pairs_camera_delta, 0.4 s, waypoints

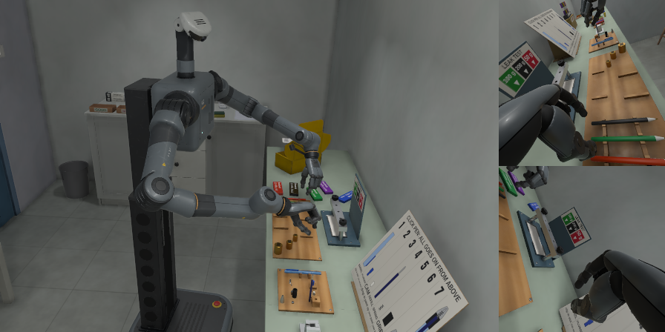R 214 213 1367, 48 84 25, 77 -54 34, 8, tips 16 29 124, 25 63 125, 6 44 75, -13 40 67. L 253 101 1767, -24 90 37, -38 -43 82, 27, tips 17 -17 124, 26 -75 125, 6 -44 75, -13 -40 67. Base. Camera 897, 4 -91 -41

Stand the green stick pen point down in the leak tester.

R: position x=+0 y=+0 z=+0 rotation rx=+0.2 ry=+0.2 rz=+0.7 grip=+1 thumb thumb_x=+0 thumb_y=+0 thumb_z=+0 index index_x=+0 index_y=+0 index_z=+0 middle middle_x=+0 middle_y=+0 middle_z=+0 ring ring_x=+0 ring_y=+0 ring_z=-1 | L: position x=+0 y=+7 z=+3 grip=-17 thumb thumb_x=+0 thumb_y=-10 thumb_z=+0 index index_x=-1 index_y=+12 index_z=+0 middle middle_x=+0 middle_y=+0 middle_z=+1 ring ring_x=+0 ring_y=+0 ring_z=+0 | base forward=+0 left=+0 turn_left=+0.0
